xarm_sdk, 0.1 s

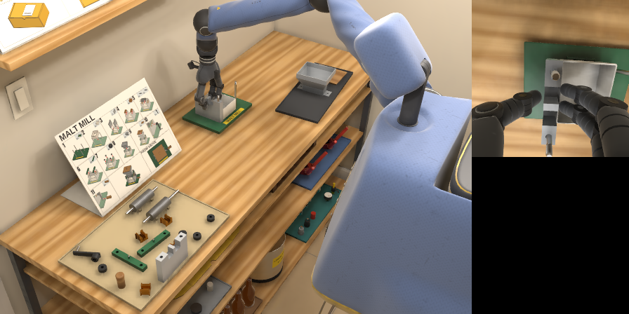R 907 -490 90, 1 -2 -100, -2 -100 2, 28, tips 0 -25 176, 15 24 178, -15 25 178. Base. Camera -146 1031 1297, 41 -67 -63, -85 -53 1
arm.set_servo_cartesian([906.5, -490.3, 90.0, 179.1, -0.6, -1.3])
arm.set_gripper_position(154)
arm.move_thumb(0.0, -25.4, 175.5)
arm.move_index(15.2, 24.5, 177.5)
arm.move_middle(-15.2, 24.7, 177.6)
base.move(0.0, 0.0, 0.0)

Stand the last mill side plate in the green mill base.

arm.set_servo_cartesian([906.4, -490.3, 90.3, 179.1, -0.6, -1.3])
arm.set_gripper_position(179)
arm.move_thumb(0.0, -28.3, 176.5)
arm.move_index(15.2, 26.0, 177.5)
arm.move_middle(-15.2, 26.7, 177.6)
base.move(0.1, 0.0, 0.0)
